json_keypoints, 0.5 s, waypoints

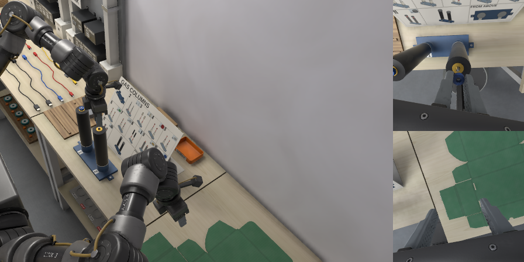R 486 -370 332, 26 0 -97, 0 -100 0, 70. L 471 114 298, 0 0 -100, -17 -98 0, 18. Camera 117 -787 1255, 48 51 -72, 80 -58 13
{"right": {"points": [454.5, -369.9, 447.6, 485.6, -325.1, 331.7, 485.8, -414.8, 331.8]}, "left": {"points": [471.1, 113.5, 418.0, 467.5, 94.9, 298.0, 474.1, 132.2, 298.0]}}

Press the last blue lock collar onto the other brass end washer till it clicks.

{"right": {"points": [454.6, -370.1, 447.5, 485.8, -325.3, 331.6, 486.0, -414.9, 331.7]}, "left": {"points": [471.6, 114.3, 393.5, 469.6, 104.6, 273.5, 473.1, 124.3, 273.5]}}
